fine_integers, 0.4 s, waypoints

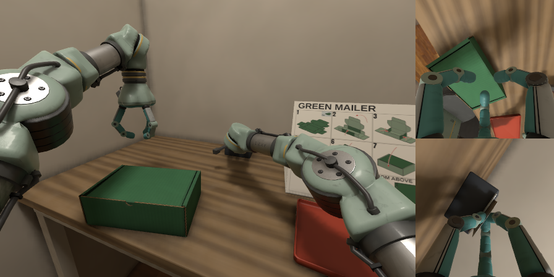R 849 -16 884, 94 0 -35, 35 1 94, 0, tips 0 -5 145, 4 6 146, -6 5 145. L 578 266 974, 0 0 -100, 100 -3 0, 35, tips 0 26 133, 22 -12 133, -22 -13 133. Base. Head 7 17. Camera 118 13 1123, 95 12 -30, 13 -99 0
84941,-1626,88441,14624,14681,10147,0,0,-535,14527,390,584,14557,-586,522,14543,57839,26648,97363,22505,21862,-43,3516,0,2556,13306,2194,-1238,13272,-2249,-1303,13277,0,0,0,1301,3004

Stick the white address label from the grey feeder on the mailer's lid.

83196,-1171,90216,14693,14737,10116,3715,0,2039,12667,-2672,-1511,11397,2480,-1454,11482,57825,26644,97401,22507,21866,-33,3525,0,2544,13303,2182,-1239,13212,-2278,-1309,13291,-12,-9,-5,1299,3005
